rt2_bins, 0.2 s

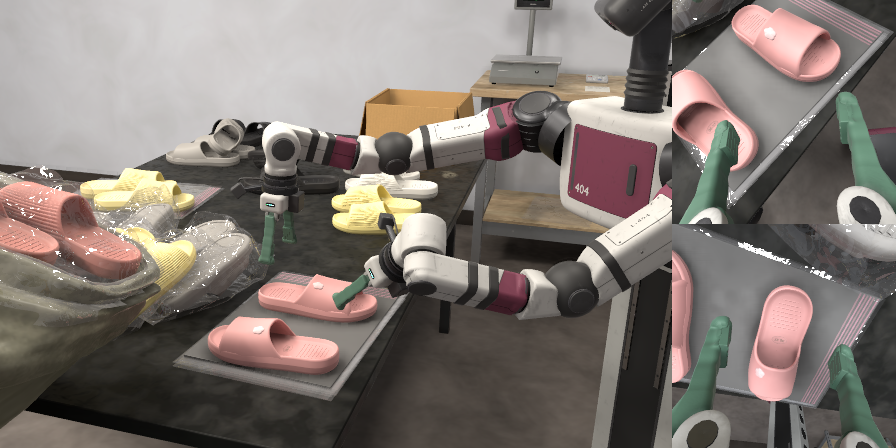R 572 -382 134, 3 -5 -100, -72 -69 1, 100. L 502 -147 121, 7 -70 -71, -99 -10 1, 100. Camera 1080 867 666, -43 -84 -34, -89 45 0

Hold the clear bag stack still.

1 128 128 128 128 128 128 0 128 128 128 128 128 128 0
